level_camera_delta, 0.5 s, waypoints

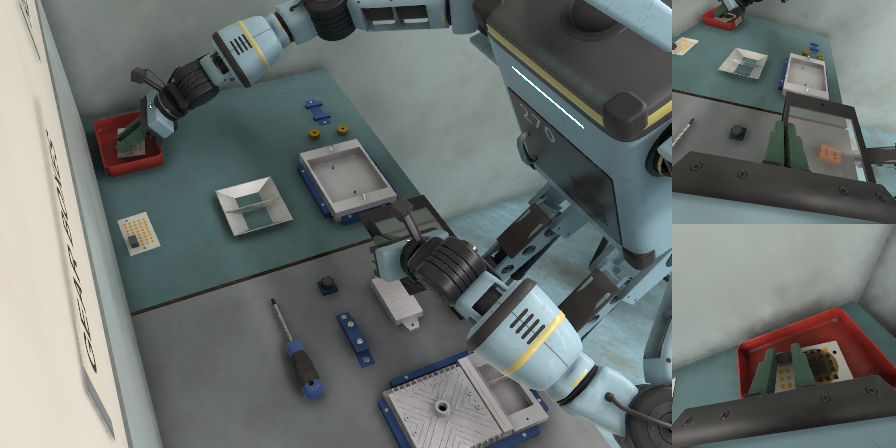R -428 837 1026, -79 58 -19, -23 1 97, 21. L 95 756 682, -34 56 75, 91 1 41, 3. Base. Camera 873, 2 72 69, 100 -2 0

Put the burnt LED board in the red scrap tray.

R500516500500499500479 L500501500501500499497 B500500500
